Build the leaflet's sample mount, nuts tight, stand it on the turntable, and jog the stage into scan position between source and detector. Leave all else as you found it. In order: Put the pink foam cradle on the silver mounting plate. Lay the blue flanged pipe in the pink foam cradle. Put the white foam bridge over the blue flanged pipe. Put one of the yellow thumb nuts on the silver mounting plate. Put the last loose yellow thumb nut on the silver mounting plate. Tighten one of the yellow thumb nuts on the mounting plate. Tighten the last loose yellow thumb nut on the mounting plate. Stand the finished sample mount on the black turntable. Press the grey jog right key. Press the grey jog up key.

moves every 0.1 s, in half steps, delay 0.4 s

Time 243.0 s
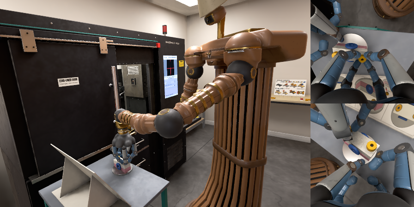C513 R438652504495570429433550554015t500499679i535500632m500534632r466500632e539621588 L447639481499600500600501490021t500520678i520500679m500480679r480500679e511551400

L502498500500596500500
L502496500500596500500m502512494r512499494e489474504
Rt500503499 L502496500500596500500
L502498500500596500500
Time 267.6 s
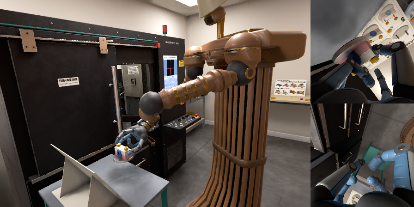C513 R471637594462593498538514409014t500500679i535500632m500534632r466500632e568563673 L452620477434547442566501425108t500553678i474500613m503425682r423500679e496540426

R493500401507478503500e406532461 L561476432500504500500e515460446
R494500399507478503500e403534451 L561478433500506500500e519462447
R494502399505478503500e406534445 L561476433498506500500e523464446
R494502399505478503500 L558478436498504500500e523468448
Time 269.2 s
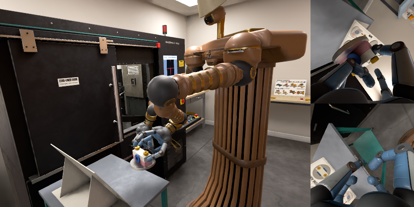C513 R464640520461591491579529446014t500500679i535500632m500534632r466500632e499576630 L480609444428547449557500418108t500553678i474500613m503425682r423500679e508522394

hold
B500499498
B499495491
B497488481
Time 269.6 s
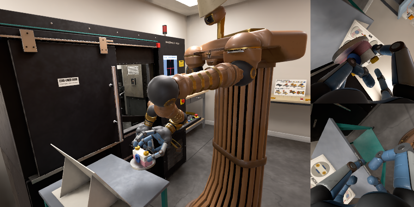C513 R463640518460591491579529447014t500500679i535500632m500534632r466500632e498576628 L480609444428547449557500418108t500553678i474500613m503425682r423500679e508522394

B496482470
B495477461
B493472452
B491467444
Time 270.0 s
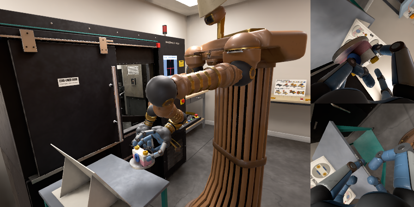C513 R463640524460591492578529444014t500500679i535500632m500534632r466500632e501576634 L478610449426547452555500416108t500553678i474500613m503425682r423500679e504522399

B490463437
B489460432
B488458427
B487456423
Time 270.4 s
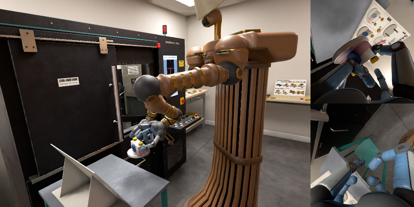C513 R466640557459591498569529434014t500500679i535500632m500534632r466500632e519576660 L470609481420547463542500409108t500553678i474500613m503425682r423500679e488522428

B487455421
B487455421
L504496499500502502500 B487455422
B488456424
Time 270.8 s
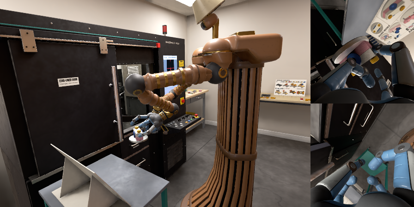C513 R479640606460591507553529420014t500500679i535500632m500534632r466500632e554576695 L466609531414547481521500402108t500553678i474500613m503425682r423500679e473522475

B489458427
B489461431
B490464438
B492468445
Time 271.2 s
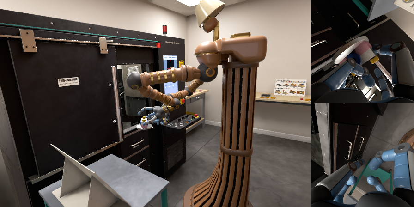C513 R510640660463591517530529409014t500500679i535500632m500534632r466500632e599576723 L477609591412547505494500400108t500553678i474500613m503425682r423500679e468522529

B493472453
B494478462
B496484471
B498489481
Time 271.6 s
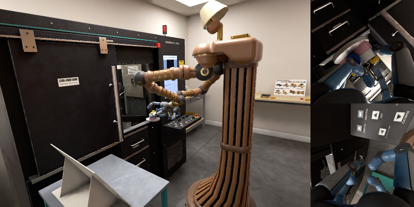C513 R539639691466591523513529405014t500500679i535500632m500534632r466500632e640576737 L494609630414547521476500403108t500553678i474500613m503425682r423500679e474522572

B499495491
hold
hold
hold
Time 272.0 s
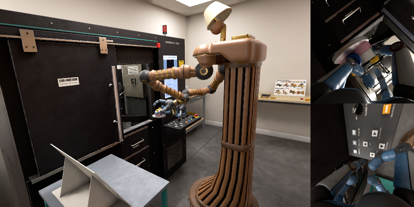C513 R552639702468591526505529404014t500500679i535500632m500534632r466500632e660576741 L503609644416547528469500405108t500553678i474500613m503425682r423500679e479522592

hold
hold
hold
hold
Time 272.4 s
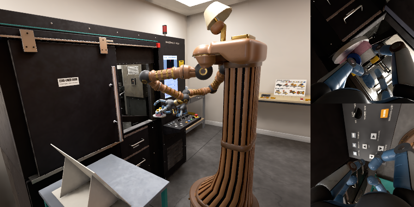C513 R552640702469591526505529404014t500500679i535500632m500534632r466500632e661576741 L502609644416547528468500405108t500553678i474500613m503425682r423500679e480522593

hold
L492472502502502500500
L483446508502506500500
L474422514500510500500e488406464
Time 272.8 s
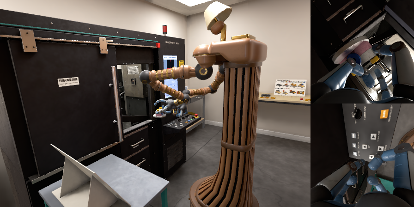C513 R552640703468591526505529404014t500500679i535500632m500534632r466500632e661576741 L503609645416547528468500405108t500553678i474500613m503425682r423500679e480522593

L467408517502512500500e494388454
L465398518502512500500e497380439
L463396518502512500500e503380430
L458398521502514500500e511388418
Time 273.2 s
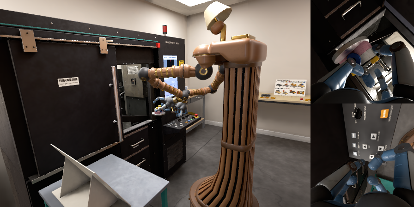C513 R552640703468591526505529404014t500500679i535500632m500534632r466500632e661576741 L498597648418547533463500407108t500553678i474500613m503425682r423500679e478511588

L454404524502514500500e501430391
L445410530504514499500e493484373
L436414534504514501500e491512375
L428424538504514501500e498508398
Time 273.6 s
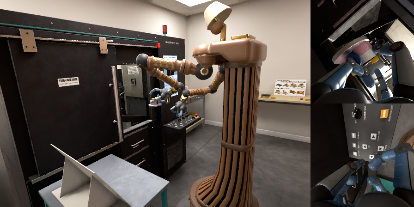C513 R552640703468591526505529404014t500500679i535500632m500534632r466500632e661576741 L491578652421547539456501410108t500553678i474500613m503425682r423500679e478485573

L423432541504514501500e500518416
L422442546504512501500
L426454545504512501500
L440464535504510501500
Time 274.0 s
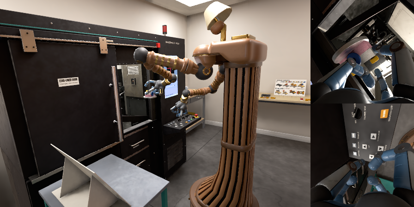C513 R552639702468591526505529404014t500500679i535500632m500534632r466500632e661576741 L475558662426548548446502416108t500553678i474500613m503425682r423500679e477482549

L458474523504508499500
L478484513
L491492504
hold
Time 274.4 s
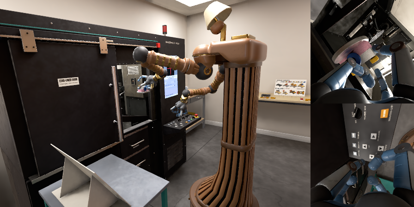C513 R552640702469591526505529404014t500500679i535500632m500534632r466500632e661576741 L461550670430547554441503420108t500553678i474500613m503425682r423500679e478482540

hold
hold
hold
L504496499
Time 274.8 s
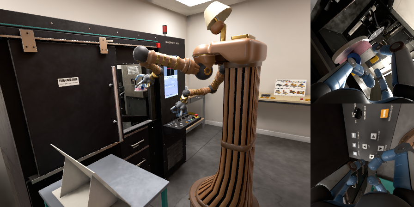C513 R552639702469591526505529404014t500500679i535500632m500534632r466500632e661576741 L458549672431547555439504421108t500553678i474500613m503425682r423500679e478482538

L506496501
hold
hold
hold
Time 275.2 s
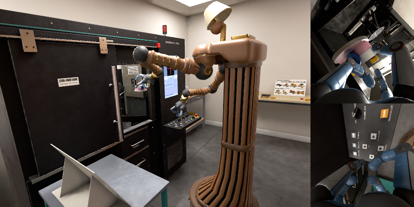C513 R552640702469591526505529404014t500500679i535500632m500534632r466500632e661576741 L458549672431547555439504421108t500553678i474500613m503425682r423500679e478482538

hold
Le491536496
Le485564489
Le486570491
Le488568492
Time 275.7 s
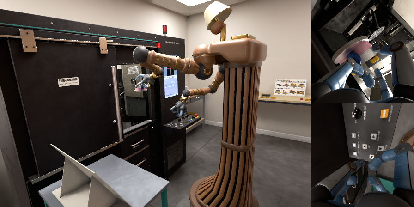C513 R552640702469591526505529404014t500500679i535500632m500534632r466500632e661576741 L458549672431547555439504421108t500553678i474500613m503425682r423500679e478482539

Le490568494
Le491574496
Le493570495
Le496568499
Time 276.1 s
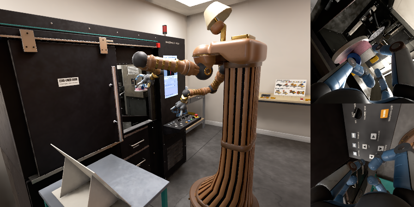C513 R552639702469591526505529404014t500500679i535500632m500534632r466500632e661576741 L458549672431547555439504421108t500553678i474500613m503425682r423500679e475495536

Le496572501
Le499570506
Le501572506
Le504572507
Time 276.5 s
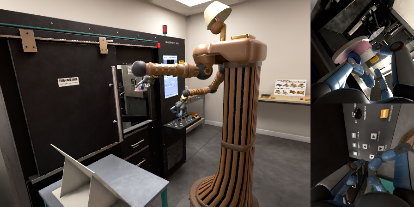C513 R552640702469591526505529404014t500500679i535500632m500534632r466500632e661577741 L458549672431547555439504421108t500553678i474500613m503425682r423500679e474510534

Le506572507
Le508572510
Le509568512
Le511568514
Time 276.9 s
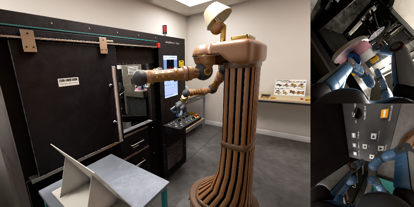C513 R552639702469591526505529404014t500500679i535500632m500534632r466500632e661576741 L458549672432547555439504421108t500553678i474500613m503425682r423500679e474525535

Le512562516
Le509542512
hold
hold
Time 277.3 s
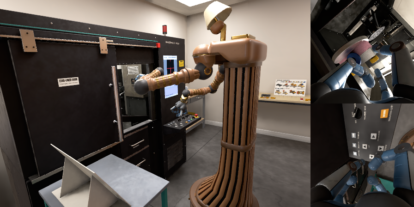C513 R552640702469591526505529404014t500500679i535500632m500534632r466500632e661576741 L458549672432547556439504421108t500553678i474500613m503425682r423500679e477540537

hold
L479496507500498502500
L452496515500496502500
L427496522500494500500
